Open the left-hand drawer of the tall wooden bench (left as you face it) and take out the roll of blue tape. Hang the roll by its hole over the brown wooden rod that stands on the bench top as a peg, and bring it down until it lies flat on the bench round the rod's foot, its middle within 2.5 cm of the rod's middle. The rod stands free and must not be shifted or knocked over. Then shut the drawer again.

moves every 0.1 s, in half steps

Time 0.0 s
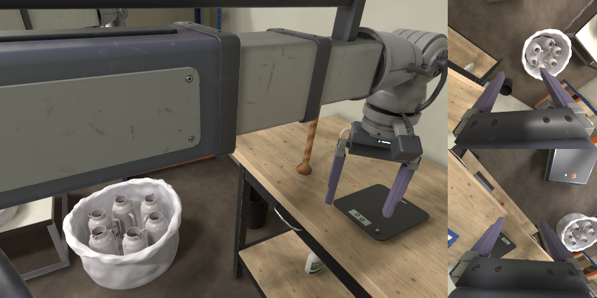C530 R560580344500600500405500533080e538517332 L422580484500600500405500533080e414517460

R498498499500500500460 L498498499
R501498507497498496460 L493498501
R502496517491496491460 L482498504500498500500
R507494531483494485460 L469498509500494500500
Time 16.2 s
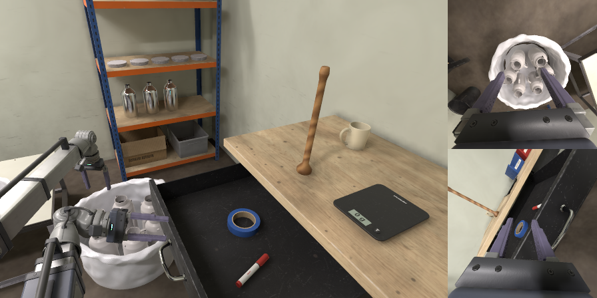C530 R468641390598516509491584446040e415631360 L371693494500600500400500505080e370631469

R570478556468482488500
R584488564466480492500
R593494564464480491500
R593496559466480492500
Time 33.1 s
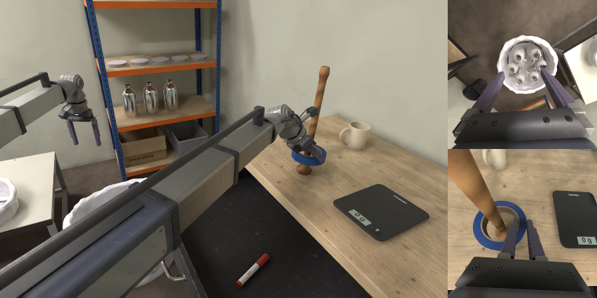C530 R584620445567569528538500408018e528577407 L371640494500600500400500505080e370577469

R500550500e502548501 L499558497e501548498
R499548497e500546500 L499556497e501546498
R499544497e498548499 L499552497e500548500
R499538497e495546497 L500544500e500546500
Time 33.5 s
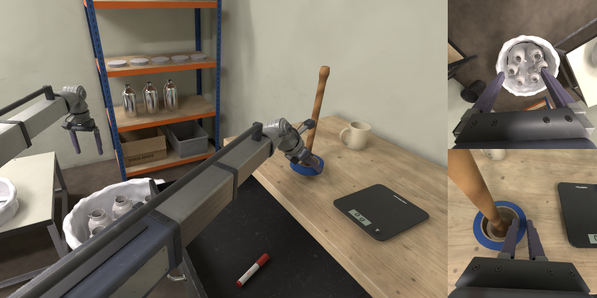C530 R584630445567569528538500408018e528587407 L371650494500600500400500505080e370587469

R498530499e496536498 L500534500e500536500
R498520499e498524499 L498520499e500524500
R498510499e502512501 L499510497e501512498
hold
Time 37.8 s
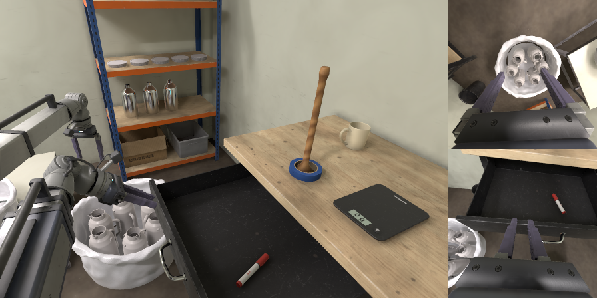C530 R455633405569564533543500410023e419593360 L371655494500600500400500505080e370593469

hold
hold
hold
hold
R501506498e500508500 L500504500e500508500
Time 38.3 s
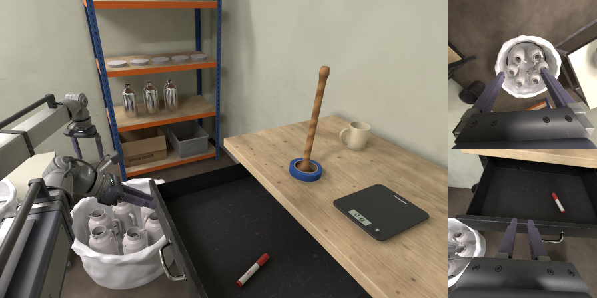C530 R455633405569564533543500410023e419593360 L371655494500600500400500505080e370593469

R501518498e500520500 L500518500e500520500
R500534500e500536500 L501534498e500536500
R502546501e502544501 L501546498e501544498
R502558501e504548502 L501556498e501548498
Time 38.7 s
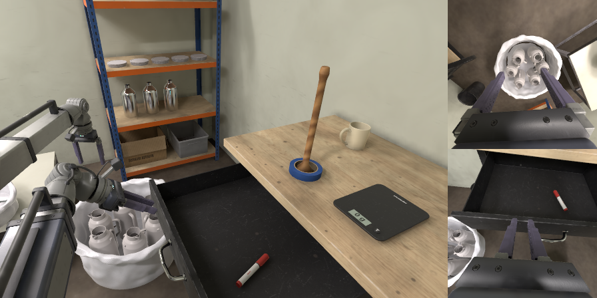C530 R455639405569564533543500410023e419599360 L371661494500600500400500505080e370599469

R501560498e506548501 L500560500e502548501
R501556498e503548499 L500558500e500548500
R501554498e503546499 L500558500e500546500
R500550500e500548500 L501556498e501548498
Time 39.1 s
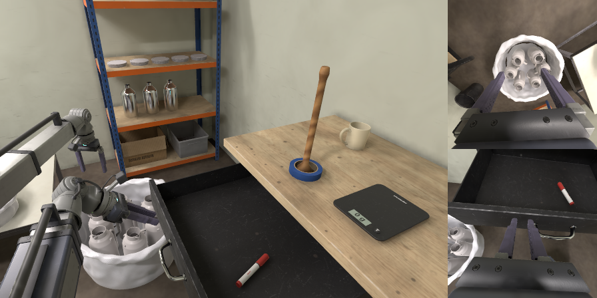C530 R456650405568566533543500410023e420609360 L371672494500600500400500505080e370609469

R500552500e500546500 L501558498e501546498
R501550498e500546500 L501556498e503546499
R501552498e501548498 L500558500e502548501
R501550498e501548498 L500556500e502548501
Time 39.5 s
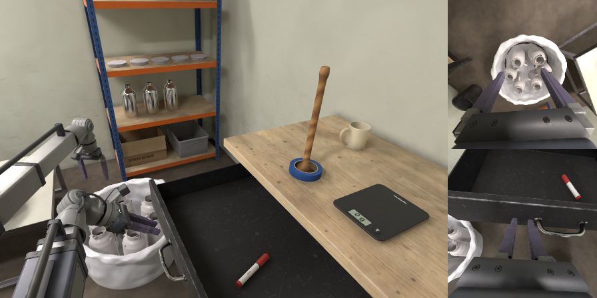C530 R456659405568566533543500410023e420619360 L371680494500600500400500505080e370619469

R500544500e498548499 L500550500e500548500
R500532500e496540498 L501538498e500540500
hold
R501502498
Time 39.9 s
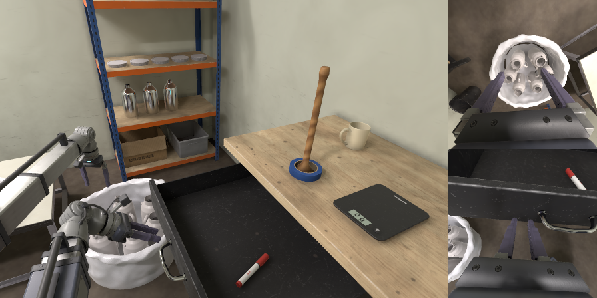C530 R455667405569564533543500410023e419627360 L371689494500600500400500505080e370627469

hold
R501498498
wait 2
R506498501
R513498505
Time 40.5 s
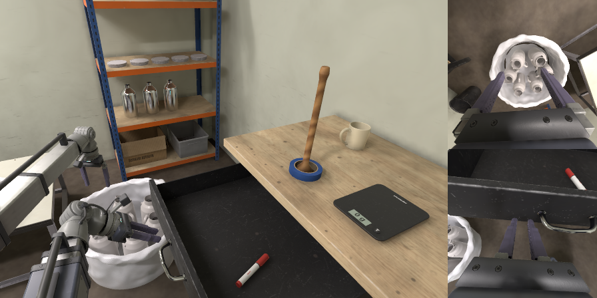C530 R456667405569564533543500410023e419626360 L371689494500600500400500505080e370626469

R520498508
R525498513
R532498517
R538498518
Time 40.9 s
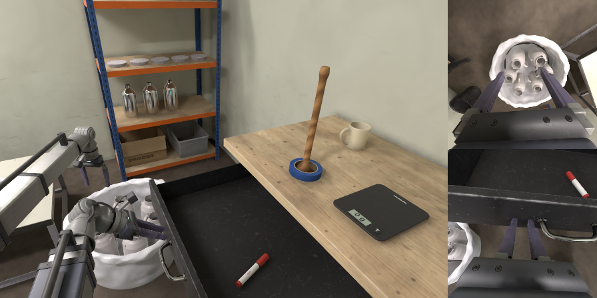C530 R460667407569564533543500410023e423626362 L371689494500600500400500505080e370626469

R552498525
R570498534
R586498542
R595498547
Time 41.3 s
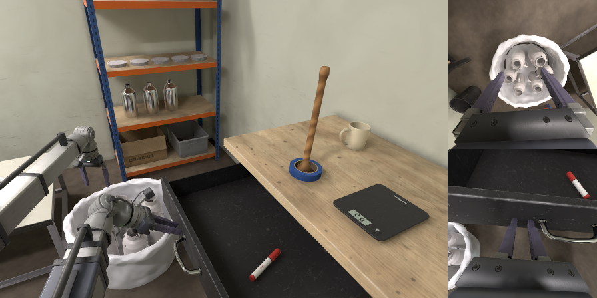C530 R472667413569565533544500410023e432626368 L371689494500600500400500505080e370626469

R600498550
R602498551
R602498551
R605498550
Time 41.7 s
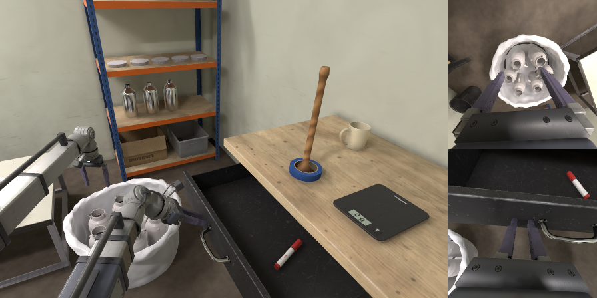C530 R492667423569565533543500410023e447626377 L371689494500600500400500505080e370626469

R605496550
R606496552
R604496551501500498500
R604496551
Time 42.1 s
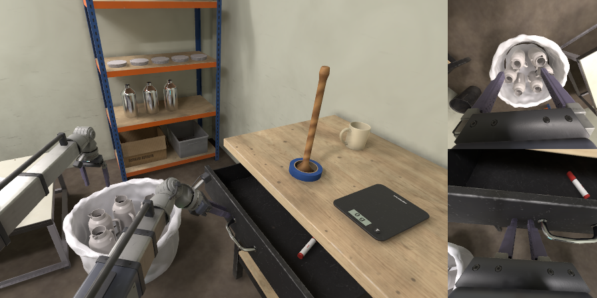C530 R509667431569565533544500410023e464626387 L371689494500600500400500505080e370626469

R604496551 L502498501
R605496550
R603496549
R600496547
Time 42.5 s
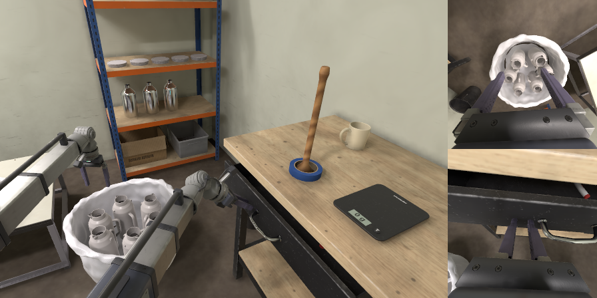C530 R531667442569565533544500410023e481626397 L371689494500600500400500505080e370626469

R592496545
R581496540
R565496531
R551496524
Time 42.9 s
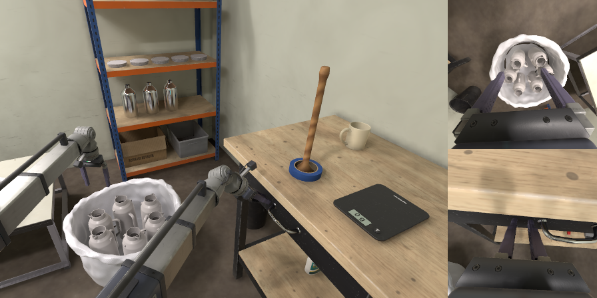C530 R547667450569565533544500410023e494626405 L371689494500600500400500505080e370626469

R535496516
R522496509
R510498503
hold
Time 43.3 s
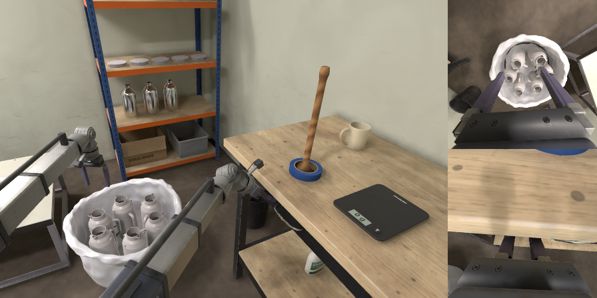C530 R552667452569564533544500410023e499626408 L371689494500600500400500505080e370626469

hold
hold
R482498491
R458498481
R428496465
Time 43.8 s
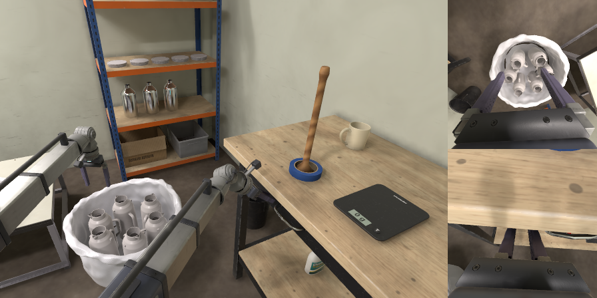C530 R550667451569564533544500410023e495626406 L371689494500600500400500505080e370626469

R410496456500500500540
R400498449500500500540
R404498450500500500540
R420498459500500500540
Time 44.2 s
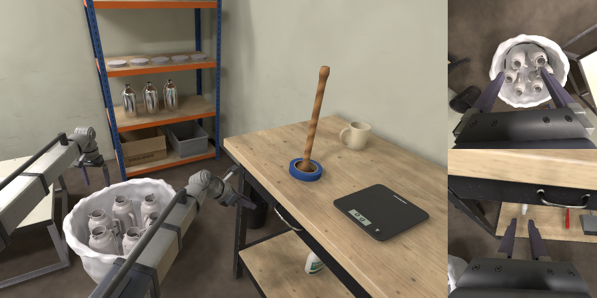C530 R532667442569564533544500410024e479626396 L371689494500600500400500505080e370626469

R440498469500500500540
R466500483500500500540
R488500494500500500533
hold
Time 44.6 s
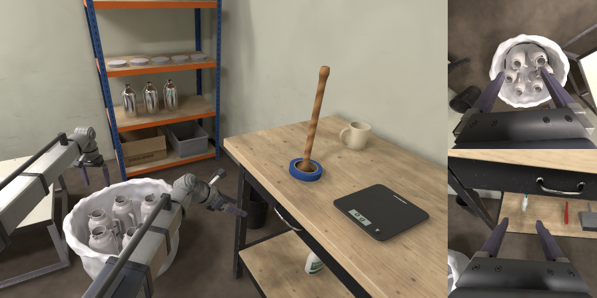C530 R521667437569564533544500410060e471626392 L371689494500600500400500505080e370626469

hold
hold
hold
hold
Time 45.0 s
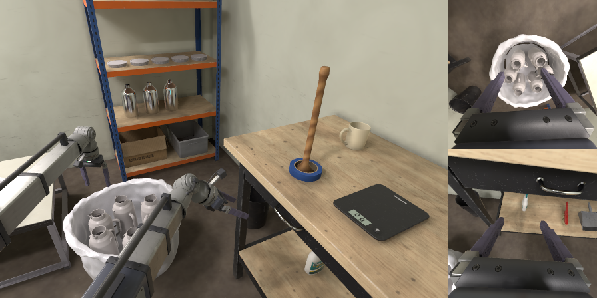C530 R521667437569564533544500410080e471626392 L371689494500600500400500505080e370626469

hold
hold
hold
hold
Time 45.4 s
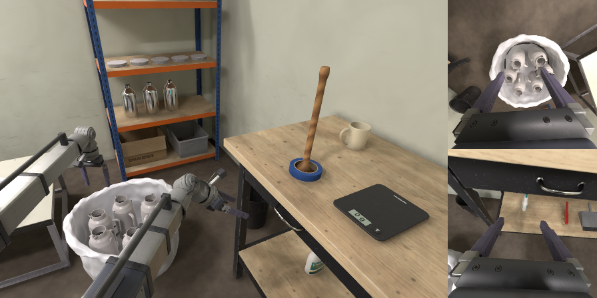C530 R521667437569564533544500410080e471626392 L371689494500600500400500505080e370626469

hold
hold
hold
hold
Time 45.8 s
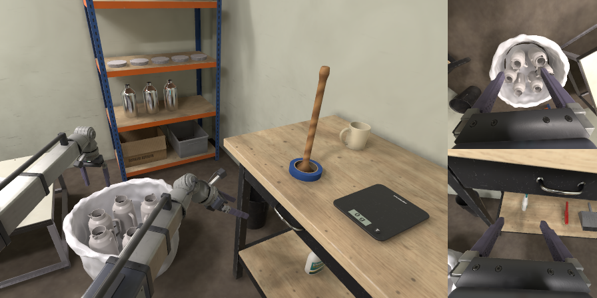C530 R521667437569564533544500410080e471626392 L371689494500600500400500505080e370626469

done
